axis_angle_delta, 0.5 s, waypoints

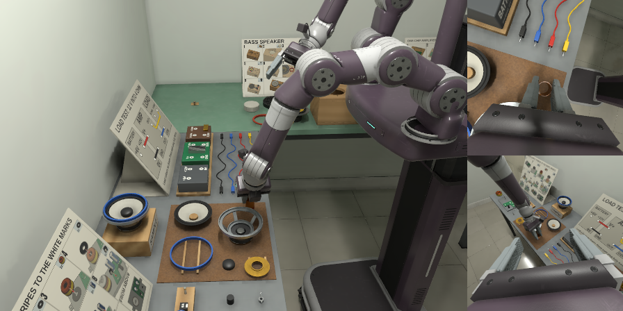R 369 -86 380, 65 54 -54, 73 -64 23, 94. L 496 58 63, 0 -50 -87, -100 -2 1, 26. Base. Camera 648 960 788, -10 -84 -53, -99 13 -2

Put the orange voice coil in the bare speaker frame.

right position: -0.1 0.0 0.0; rotation: -0.30 -0.92 -0.25 0.1
left position: 1.2 2.1 5.7; rotation: -0.02 0.01 1.00 21.1; gripper: 2.3
base: 0.0 0.0 0.0
